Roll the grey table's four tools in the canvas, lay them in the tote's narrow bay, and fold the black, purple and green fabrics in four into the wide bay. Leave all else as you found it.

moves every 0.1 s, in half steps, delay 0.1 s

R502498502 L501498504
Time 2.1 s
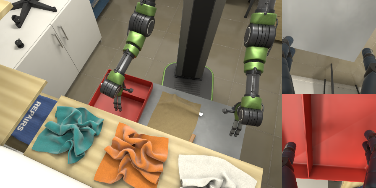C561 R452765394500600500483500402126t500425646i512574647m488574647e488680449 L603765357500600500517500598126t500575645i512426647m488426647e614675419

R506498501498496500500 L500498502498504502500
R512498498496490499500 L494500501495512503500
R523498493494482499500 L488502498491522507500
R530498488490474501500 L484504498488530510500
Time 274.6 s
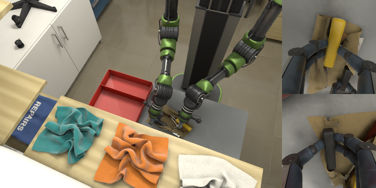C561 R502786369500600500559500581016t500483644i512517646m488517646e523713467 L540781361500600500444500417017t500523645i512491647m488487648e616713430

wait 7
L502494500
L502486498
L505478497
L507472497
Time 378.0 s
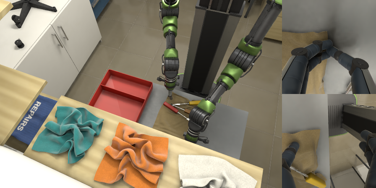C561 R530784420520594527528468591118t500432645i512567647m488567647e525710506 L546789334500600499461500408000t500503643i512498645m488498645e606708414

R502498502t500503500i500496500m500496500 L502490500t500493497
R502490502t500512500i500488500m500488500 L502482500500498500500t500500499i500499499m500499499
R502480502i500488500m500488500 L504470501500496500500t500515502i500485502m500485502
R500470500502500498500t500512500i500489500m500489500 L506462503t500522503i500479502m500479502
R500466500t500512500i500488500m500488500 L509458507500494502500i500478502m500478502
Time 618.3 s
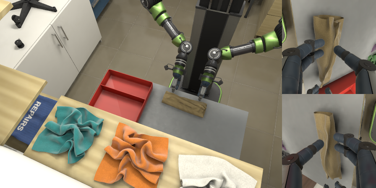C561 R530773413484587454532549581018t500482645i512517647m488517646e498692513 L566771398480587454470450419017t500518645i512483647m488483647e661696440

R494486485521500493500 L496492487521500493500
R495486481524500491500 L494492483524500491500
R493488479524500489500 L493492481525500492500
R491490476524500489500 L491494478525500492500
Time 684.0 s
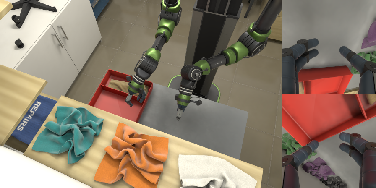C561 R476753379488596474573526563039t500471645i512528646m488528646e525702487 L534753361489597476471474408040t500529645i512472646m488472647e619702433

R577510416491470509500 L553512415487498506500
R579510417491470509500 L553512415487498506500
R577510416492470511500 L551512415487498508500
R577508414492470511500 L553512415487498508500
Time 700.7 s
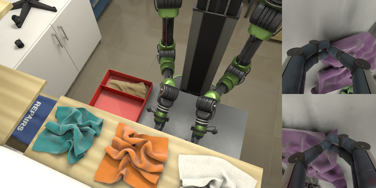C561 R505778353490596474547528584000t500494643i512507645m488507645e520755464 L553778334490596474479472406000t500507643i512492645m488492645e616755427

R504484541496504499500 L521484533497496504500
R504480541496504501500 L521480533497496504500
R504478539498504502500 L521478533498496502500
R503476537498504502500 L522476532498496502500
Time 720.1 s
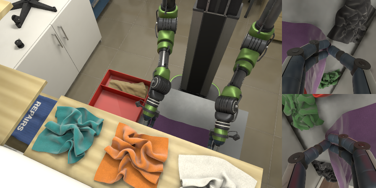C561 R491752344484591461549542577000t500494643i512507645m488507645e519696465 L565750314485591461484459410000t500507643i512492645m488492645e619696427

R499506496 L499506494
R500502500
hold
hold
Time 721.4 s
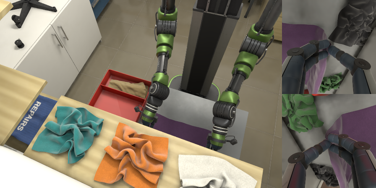C561 R489759341485592462549540578000t500494643i512507645m488507645e518695459 L565757313486592464483462409000t500507643i512492645m488492645e617695423

R505518523506498499500 L508518527507504497500
R507518523506498499500 L508520525507504497500
R507518523506498499500 L506520525507502497500
R507518523507498497500 L506520525507502497500
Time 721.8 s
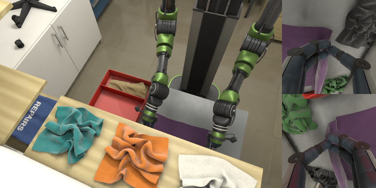C561 R490762344486593466548536580000t500494643i512507645m488507645e518695460 L566760317487594468480466408000t500507643i512492645m488492645e618696425

R507518523508496497500 L506518525507502497500
R507518523 L508518525505502497500
R507516521506498499500 L506518525505502497500
R507518523506498499500 L506520525507502497500
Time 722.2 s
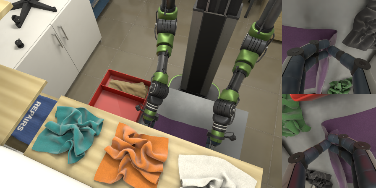C561 R491766348488595470547532582000t500494643i512507645m488507645e518695462 L567764321489595472479470407000t500507643i512492645m488492645e619696427

R507518523508498497500 L506520525507504497500
R507520523508496497500 L507520523507504497500
R507518521508498497500 L507520523507502497500
R507518521506498499500 L507520521507502497500
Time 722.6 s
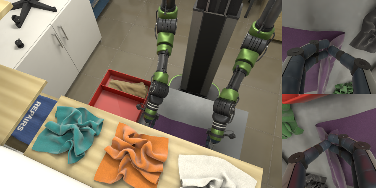C561 R493769352490596474546528584000t500494643i512507645m488507645e519696463 L568768326490596475477474406000t500507643i512492645m488492645e619696429

R507518521506498499500 L507522523507502497500
R507518521508496497500 L507522523507502497500
R505518521508498497500 L507522523508502497500
R505518521508498497500 L507520523508502497500
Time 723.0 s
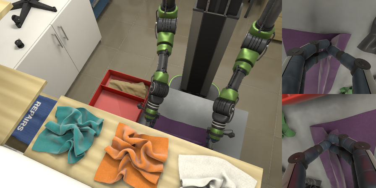C561 R494773355491597478545523586000t500494643i512507645m488507645e519696464 L570772329492598479475478406000t500507643i512492645m488492645e620696429

R505520521508498497500 L509522524507502497500
R507520521508498497500 L507522523507502497500
R507518521507498497500 L507522523507502497500
R507518521507498497500 L507520523507502497500
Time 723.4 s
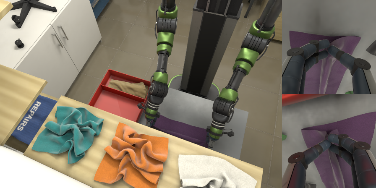C561 R495777359493598483544518588000t500494643i512507645m488507645e519696464 L571776333494599484473483405000t500507643i512492645m488492645e620696430

R505518521508496497500 L507520523507502497500
R505520523508496499500 L507520523507504497500
R505520521508498497500 L507522521508504497500
R507520521508498497500 L507522521508502497500
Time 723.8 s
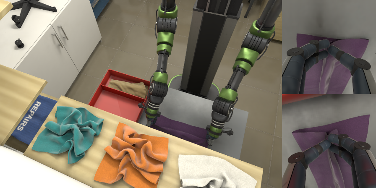C561 R496780362495599488543513589000t500494643i512507645m488507645e519696465 L572780337495599488472487405000t500507643i512492645m488492645e620696431

R507518519508498497500 L507520521511502496500
R505518521510496498500 L507520523511502496500
R506516517508498497500 L505516519508502497500
R504512513507498497500 L504512515506502499500
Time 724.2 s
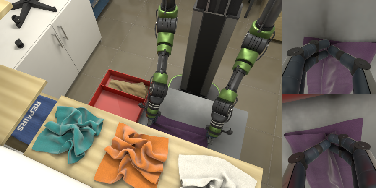C561 R497784366497600493542507591000t500494643i512507645m488507645e519696464 L573784341498600494470494405000t500507643i512492645m488492645e620696430

hold
L501502504
hold
hold
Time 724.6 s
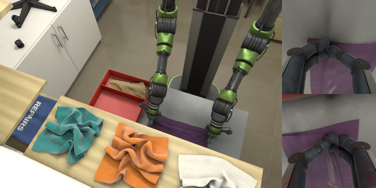C561 R498786367498600496541504591000t500494643i512507645m488507645e518696464 L574786343498600497469497405000t500507643i512492645m488492645e620696430

R500496502504502499500 L500496500502498498500
R498492500508504497500 L498492500507496497500
R496486497513506496500 L499486496513494494500
R496482497517506494500 L497482495517494492500
R496480497519508495500 L497480493517494492500
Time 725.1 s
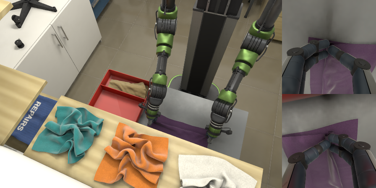C561 R497784367500600500543500590000t500494643i512507645m488507645e518695462 L574785343500600501471501404000t500507643i512492645m488492645e619696428

R496480497519508493500 L497480495519492493500
R498482500519508493500 L499480496519492493500
R496480499519506493500 L499482496519492493500
R498482500521506495500 L499482496520494491500
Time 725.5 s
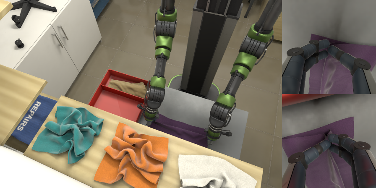C561 R497781367504599512547488588000t500494643i512507645m488507645e517694456 L573781341505599512475513404000t500507643i512492645m488492645e616695423

R498482500521506495500 L498484498520496491500
R498484500521504495500 L498482498520496491500
R498484500519504493500 L498484498519496493500
R498486500517504494500 L500486498515496492500
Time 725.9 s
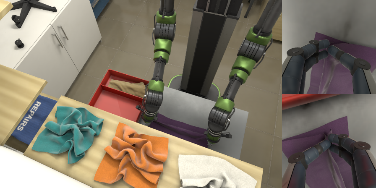C561 R496779367509597524549475584000t500494643i512507645m488507645e515693449 L573779341509597524480526405000t500507643i512492645m488492645e612694416

R498490502513504496500 L500490500511496494500
R500494502 L500492502507498497500
hold
hold
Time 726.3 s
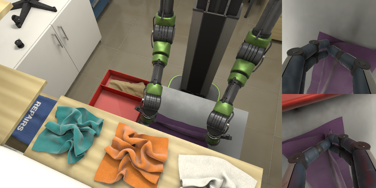C561 R496777367512594532550467580000t500494643i512507645m488507645e514691444 L573777341512594532483534407000t500507643i512492645m488492645e610692411

hold
R500498502
hold
hold
R500494500 L500496500
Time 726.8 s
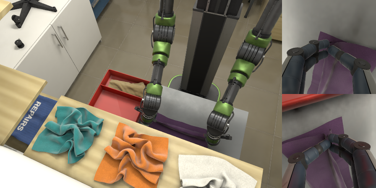C561 R496777367512594532550467580000t500494643i512507645m488507645e514691444 L573777341512594532483534408000t500507643i512492645m488492645e610692411

R500492498 L500492498
R500488498 L499488496
R499484496 L499484496
R499482496 L499482496
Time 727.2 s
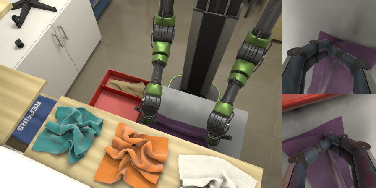C561 R496775366512594532550467580000t500494643i512507645m488507645e514691444 L573775340512594532483534408000t500507643i512492645m488492645e610692411

R499482494 L499482496
R499484496 L499484496
R500488498 L499488496
R500492500
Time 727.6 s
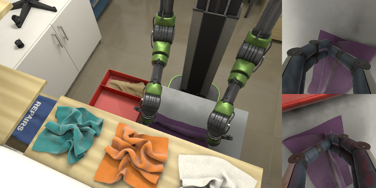C561 R495773365512594532550467580000t500494643i512507645m488507645e514691444 L572773339512594532483534408000t500507643i512492645m488492645e609692411

hold
R500502500 L502502502
R500506500 L502506502
R500512500 L500512502
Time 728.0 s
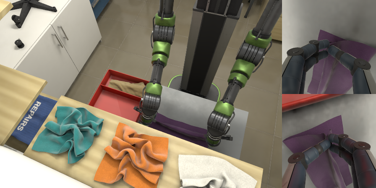C561 R495772365512594532550467580000t500494643i512507645m488507645e514691443 L572772339512594532483534408000t500507643i512492645m488492645e609692410

R500516502 L500514500
R500518502 L500516500
R500516500 L500518500
R500516498498500502500 L500518500498500502500
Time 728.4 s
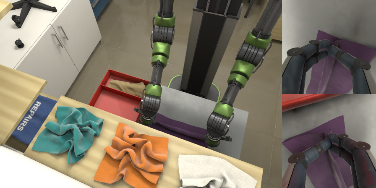C561 R495775365512594532550467580000t500494643i512507645m488507645e514690442 L572775339512594532483534408000t500507643i512492645m488492645e609692409

R499516496496498501500 L498518498496500501500
R499516496494498501500 L499516496493502503500
R499516496494498501500 L497514493493502503500
R499516496492498503500 L499514494493502503500
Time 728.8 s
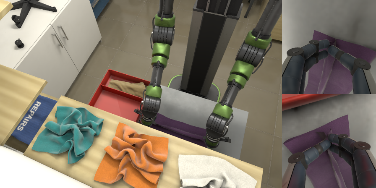C561 R495778364511595530549469581000t500494643i512507645m488507645e513690441 L572779338511595530482532407000t500507643i512492645m488492645e608691409

R497514493492498503500 L497514493492502503500
R497514493490496502500 L497514493491504505500
R497514492490496502500 L497514493491504505500
R497514493490496502500 L497514493489504504500
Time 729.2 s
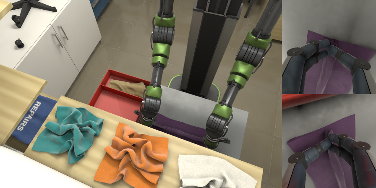C561 R494781362509596525548474584000t500494643i512507645m488507645e514690441 L571781336510596526480527406000t500507643i512492645m488492645e608691409

R497514492487496504500 L497514493487504504500
R497514492487496504500 L497514493487504506500
R497512492487496504500 L497514492487504506500
R497512492485494504500 L497514492487504506500
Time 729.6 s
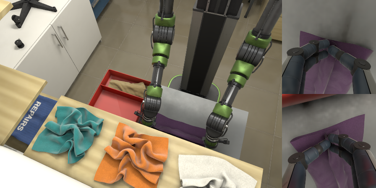C561 R494784360507598518547481586000t500494643i512507645m488507645e514690443 L570784334507598519477520405000t500507643i512492645m488492645e609692410

R497512493485494504500 L497512492487506506500
R497512495487496504500 L499510494489504504500
R497508495492498503500 L499506496491504505500
L500504498
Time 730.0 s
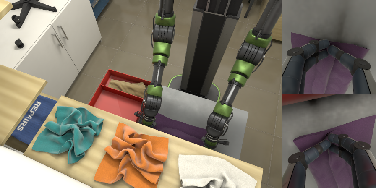C561 R493787358504599511545489589000t500494643i512507645m488507645e514691444 L570787332505599512473512404000t500507643i512492645m488492645e610692411

hold
hold
Rt500504498
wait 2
R501498504 L501498504
R503498508 L503498507
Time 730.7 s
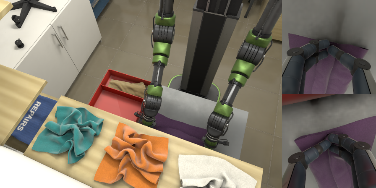C561 R493787358503599510544490589000t500494643i512507645m488507645e514691444 L569787332504599510472511404000t500507643i512492645m488492645e610692412

R504500511498498500500 L504498511498500500500
R506500515 L504500515
R506500515 L504500515
R506498517498500502500 L504498515498502502500
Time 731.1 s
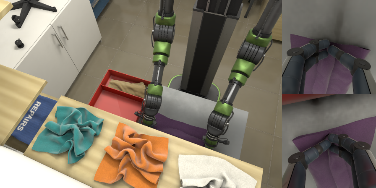C561 R493787359503600509544490589000t500494643i512507645m488507645e515692447 L570787333504599509472510404000t500507643i512492645m488492645e611693414

R506498515 L506498515
R506500515498498502500 L506500515
R506500515 L506498515
R506500515498498500500 L506500515498500500500
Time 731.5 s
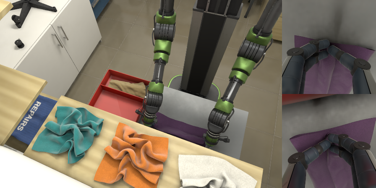C561 R494787362503600508543492590000t500494643i512507645m488507645e515693450 L571787336503600508472509405000t500507643i512492645m488492645e613694417

R506498515 L506500517
R506500517498500500500 L504500515498502502500
R504500513t500504499 L504498513
R504500511 L505500509
